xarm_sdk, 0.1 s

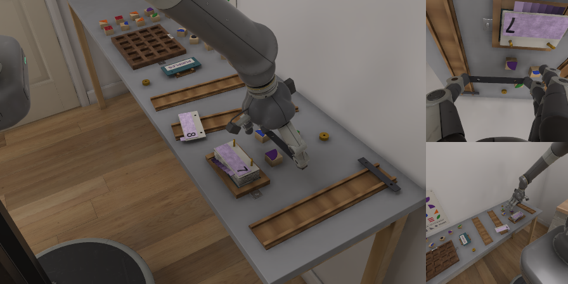R 655 -231 99, 29 4 -95, -14 99 0, 114, tips 0 -70 176, 30 95 176, 0 68 179, -30 95 176. Camera 297 -844 723, 23 72 -66, 93 -36 -7
arm.set_servo_cartesian([654.9, -231.3, 99.4, 179.8, 17.3, -172.2])
arm.set_gripper_position(639)
arm.move_thumb(0.0, -70.0, 175.7)
arm.move_index(30.3, 94.7, 175.9)
arm.move_middle(0.0, 67.8, 178.7)
arm.move_ring(-30.3, 94.6, 176.1)

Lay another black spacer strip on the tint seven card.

arm.set_servo_cartesian([612.4, -202.6, 96.7, 179.2, 16.9, -172.2])
arm.set_gripper_position(555)
arm.move_thumb(0.0, -57.0, 176.8)
arm.move_index(30.3, 95.0, 175.8)
arm.move_middle(0.0, 48.0, 179.1)
arm.move_ring(-30.3, 94.2, 176.2)
